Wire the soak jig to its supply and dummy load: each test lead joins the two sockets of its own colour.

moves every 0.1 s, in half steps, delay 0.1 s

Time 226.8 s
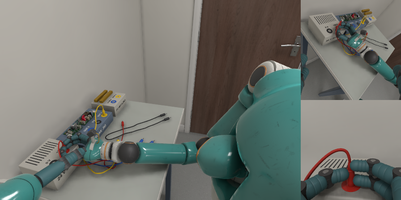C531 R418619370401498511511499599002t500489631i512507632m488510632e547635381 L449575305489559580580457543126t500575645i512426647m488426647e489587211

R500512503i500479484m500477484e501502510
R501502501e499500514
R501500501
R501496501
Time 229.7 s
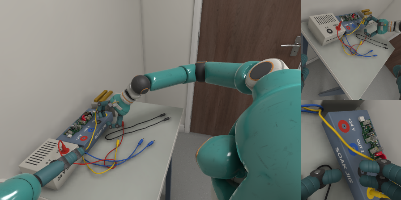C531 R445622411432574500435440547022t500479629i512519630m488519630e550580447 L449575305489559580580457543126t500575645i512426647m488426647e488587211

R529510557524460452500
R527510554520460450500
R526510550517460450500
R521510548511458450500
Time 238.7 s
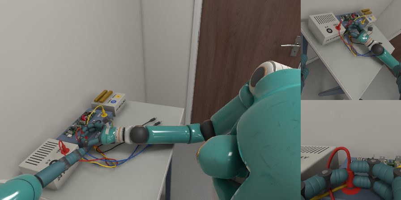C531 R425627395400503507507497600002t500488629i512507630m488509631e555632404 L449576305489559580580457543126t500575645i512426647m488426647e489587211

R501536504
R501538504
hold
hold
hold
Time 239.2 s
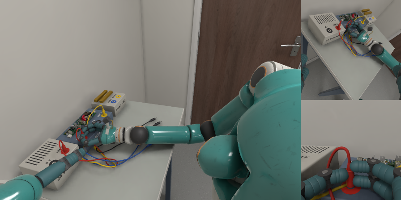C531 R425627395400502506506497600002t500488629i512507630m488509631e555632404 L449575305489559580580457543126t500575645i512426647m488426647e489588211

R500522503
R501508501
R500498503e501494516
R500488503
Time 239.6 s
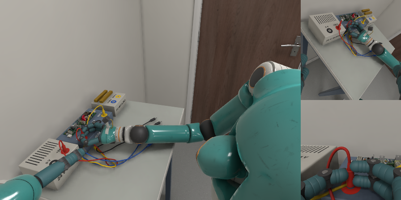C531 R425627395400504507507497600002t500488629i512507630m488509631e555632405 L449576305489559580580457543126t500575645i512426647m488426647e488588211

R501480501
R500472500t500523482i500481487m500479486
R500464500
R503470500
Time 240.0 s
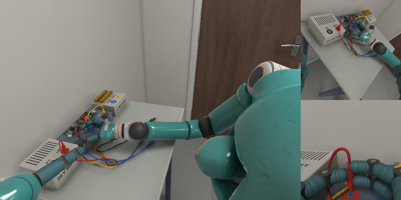C531 R424622395400504507507497600002t500488629i512507630m488509631e554630408 L449574305489559580580458543126t500575645i512426647m488426647e488587211

R501472499
R499470499
R499476499e493484519
R500484500e495488518
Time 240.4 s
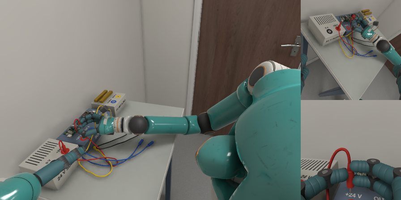C531 R425614395400504507507497600002t500488629i512507630m488509631e553628412 L449575305489559580580457543126t500575645i512426647m488426647e488587211

R501492501e498496507
hold
R500500500
hold
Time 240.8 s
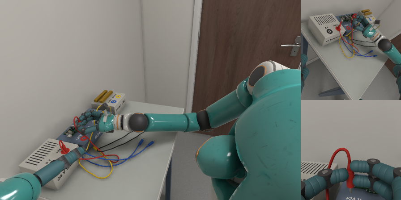C531 R425612395400504507507497600002t500488629i512507630m488509631e552626414 L449575305489559580580457543126t500575645i512426647m488426647e488587211

hold
hold
R500504500
hold
hold
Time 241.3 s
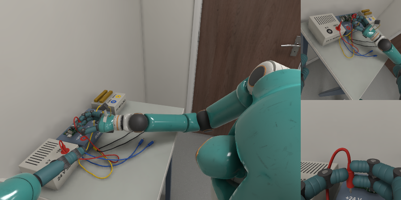C531 R425613395400504507507497600002t500488629i512507630m488509631e552626414 L449575305489559580580457543126t500575645i512426647m488426647e488587211

hold
R500512500
R499524499503498500500
R499530499
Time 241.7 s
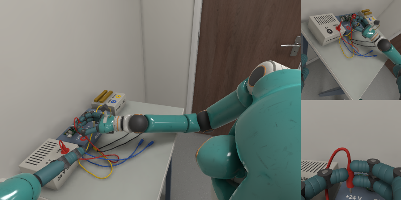C531 R425615395400504507507497600002t500488629i512507630m488509631e552626413 L449575305489559580580457543126t500575645i512426647m488426647e488587211

R499528499503500500500
R500524500503500500500
R500520500503500500500
hold
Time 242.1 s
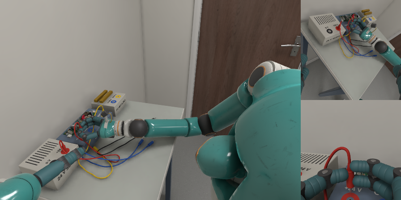C531 R425620395400504507506494600002t500488629i512507630m488509631e554629411 L449575305489559580580457543126t500575645i512426647m488426647e488587211

hold
R500502500
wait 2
R501504499
R501508499
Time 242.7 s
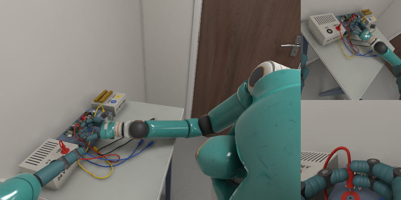C531 R425621395400504507506494600002t500488629i512507630m488509631e554629410 L449575305489559580580457543126t500575645i512426647m488426647e488587211

R500510500
R500510500
R500508500
R500508500
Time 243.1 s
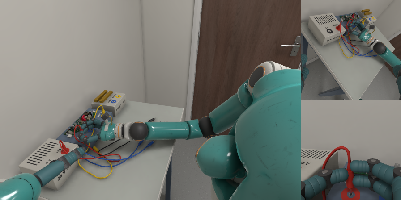C531 R425623395400504507506494600002t500488629i512507630m488509631e554630409 L449575305489559580580457543126t500575645i512426647m488426647e488587211

R500510500
R500510500
R500508500
hold
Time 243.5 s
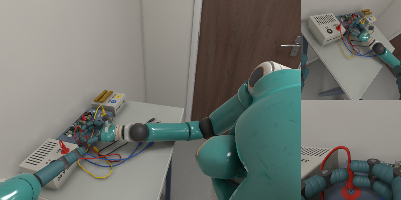C531 R425624395400503507506494600002t500488630i512507630m488509631e555631407 L449575305489559580580457543126t500575645i512426647m488426647e488587211

hold
hold
R503510500
R503520500
R503526500
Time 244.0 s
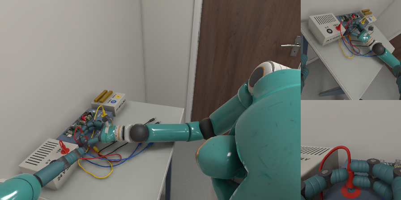C531 R425625395400503506506494600002t500488630i512507630m488509631e555631407 L449575305489559580580457543126t500575645i512426647m488426647e488587211

R503528500e506506492
R501530501
R501528501
hold
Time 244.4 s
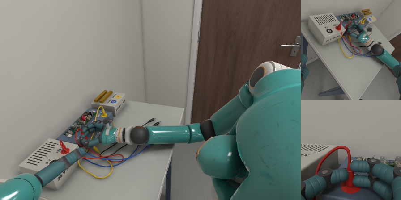C531 R425627395400502506506494600002t500489630i512507631m488509631e556632405 L449575305489559580580457543126t500575645i512426647m488426647e488587211

hold
hold
hold
R501514501
R503504500
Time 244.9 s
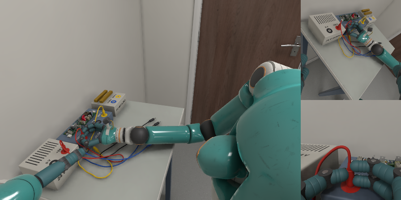C531 R425627395400502506506494600002t500489630i512507631m488509631e556632405 L449576305489559580580457543126t500575645i512426647m488426647e489588211

R501500499
R500498500
hold
hold
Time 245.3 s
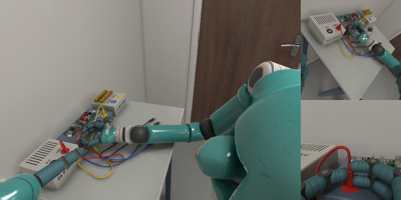C531 R425627395400504507506494600002t500488630i512507631m488509631e556632406 L448575305489559580580457543126t500575645i512426647m488426647e488587211

hold
hold
R501502499
R501504499t500516488i500487491m500485490
Rt500503495i500501497m500499496
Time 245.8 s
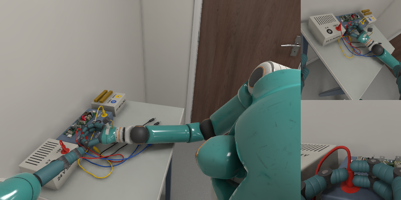C531 R425627395400503507506494600002t500488630i512507631m488509631e556632406 L448575305489559580580457543126t500575645i512426647m488426647e488587211

Rt500493500i500511500m500509499
R503504497t500491501i500512500m500511499
R510502496t500490502i500512501m500510500
R533490498t500495500i500505500m500508500
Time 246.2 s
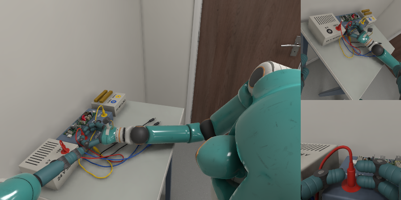C531 R425627394400503507506494600017t500482630i512516630m488517630e556632406 L449575305489559580580457543126t500575645i512426647m488426647e488587211

R552478499503500497500t500499499i500501500m500503500e539496535
R554468497516500488500m500499500e525472567
R546464494531500475500t500501500
R527476494545498463500
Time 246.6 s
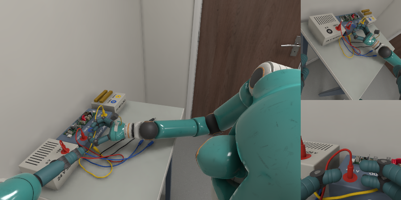C531 R436622394401509507506485599023t500479629i512519630m488521630e562630414 L449575305489559580580457543126t500575645i512426647m488426647e488587211

R512490495553492455500
R503496497557486449500e432396571
R500498500555480451500
R501500501551472452500
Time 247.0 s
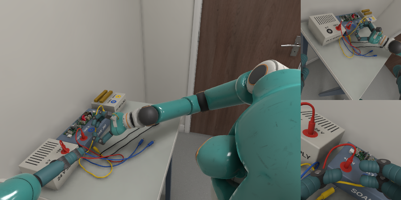C531 R438620392408538510488449585022t500480629i512519630m488519630e552612431 L448575305489559580580457543126t500575645i512426647m488426647e488587211

R500502500548466452500
R500502500546458453500
R500504497542452454500e457406515
R500506497539448457500
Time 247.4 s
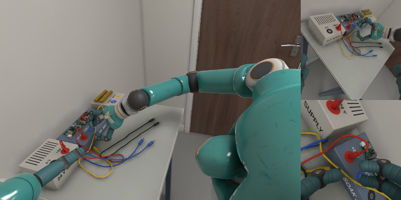C531 R439621392424564505448434553022t500480629i512519630m488519630e541591438 L449575305489559580580457543126t500575645i512426647m488426647e488587211

R500506497538444461500
R502510496535442464500
R502510496530442465500
R503510495529438466500
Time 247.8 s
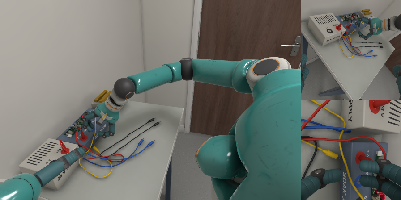C531 R439623392444583498417444507022t500480629i512519630m488519630e533576438 L449575305489559580580457543126t500575645i512426647m488426647e488587211

R503510495529434469500
R503510495527434470500
R503510495524432470500
R503512495523428469500
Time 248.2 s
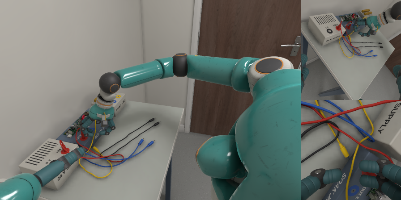C531 R440625391467594495416468456022t500480629i512519630m488519630e525570433 L449575305489559580580457543126t500575645i512426647m488426647e488587211

R503514495521428470500
R503512495517428471500
R502514493514432471500
R499520496510448478500
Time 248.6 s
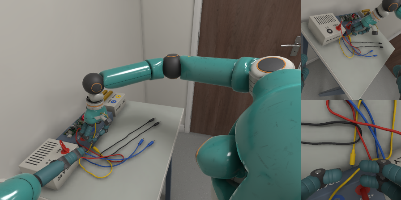C531 R441628390488599497442491419022t500480629i512519630m488519630e516567423 L448575305489559580580457543126t500575645i512426647m488426647e488587211

R495524497505468488500
R497516500502486496500
R500506500
R500500500500500500500
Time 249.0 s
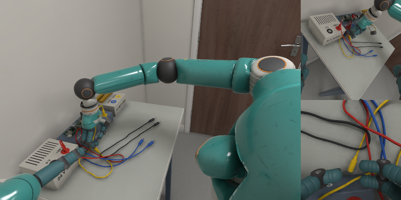C531 R441632389500600500466500406022t500480629i512519630m488519630e511568416 L448575305489559580580457543126t500575645i512426647m488426647e488587211

R500500500
hold
hold
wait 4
R500510494500504500500
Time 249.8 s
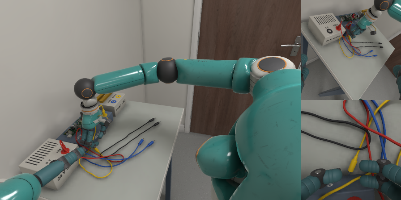C531 R441632389500600500466500406022t500480629i512519630m488519630e511568416 L449575305489559580580457543126t500575645i512426647m488426647e488587211

R503522489500508500500e497504497
R505532490500508500500
R502534496500506500500
R499532499
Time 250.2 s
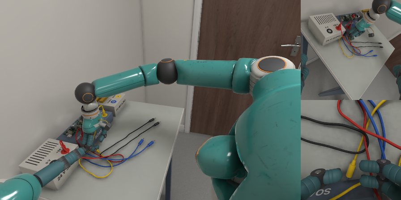C531 R442636387500600500462500408022t500480629i512519630m488519630e511569415 L448575305489559580580457543126t500575645i512426647m488426647e488587211

R494528503
R490522504
R487518504
R487516504
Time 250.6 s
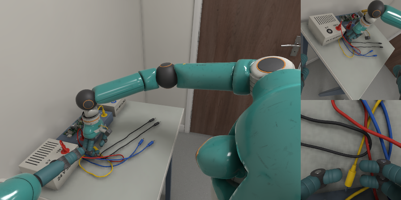C531 R441642388500600500461500408022t500480629i512519630m488519630e510573413 L449575305489559580580457543126t500575645i512426647m488426647e488587211

R491514502
Rm500500501
hold
hold
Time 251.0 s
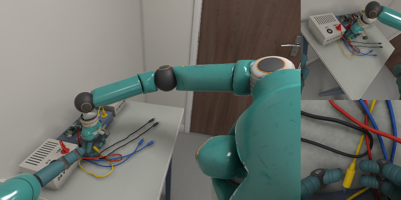C531 R439645388500600500461500408022t500480629i512519630m488519630e509574411 L449575305489559580580457543126t500575645i512426647m488426647e488587211

R501502499t500505500i500496500m500495500
hold
Ri500496500m500495500
Rt500503500i500496500m500495500
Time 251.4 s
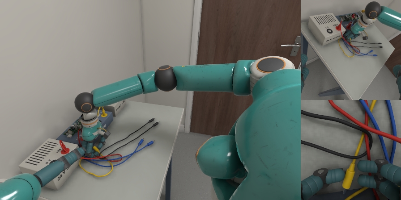C531 R439645388500600500461500408015t500484629i512516630m488516631e509574411 L449575305489559580580457543126t500575645i512426647m488426647e488587211

Rt500503500i500496500m500495500
Rt500503500i500496501m500495500
Rt500503500i500495501m500495500
Rt500498500i500498500m500494500
